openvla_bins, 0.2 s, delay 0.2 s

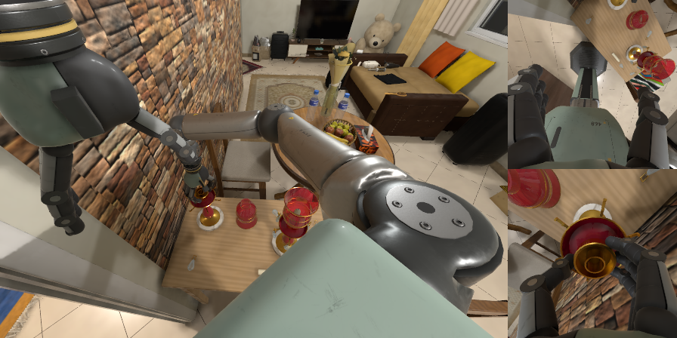R -213 99 771, 0 69 73, -77 46 -44, 49, tips 0 -31 144, 23 26 146, 0 36 146, -23 28 146. L -156 12 246, 0 68 74, 78 -46 42, 126, tips 0 76 145, 23 -74 147, 0 -74 147, -23 -74 147. Base. Camera 861, 0 -67 -74

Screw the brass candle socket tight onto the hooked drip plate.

137 135 110 130 139 140 69 128 128 128 128 128 128 128 128 128 128 128 128 129 128 127 128 128 128 255 128 128 128 128 128 128 128 128 128 128 128 128 128 128 128
